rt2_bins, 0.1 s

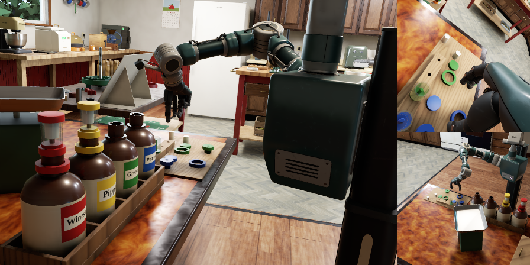R 555 -240 936, -1 0 -100, 25 -97 0, 68, tips 15 5 125, 23 88 125, 6 89 125, -10 40 66, -21 39 60. Base. Camera -111 764 1202, 47 -84 -25, -86 -50 7

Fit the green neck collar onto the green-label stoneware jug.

0 131 117 121 126 129 114 74 128 128 128 128 128 128 128 128 128 128 128 128 128 128 128 128 128 128
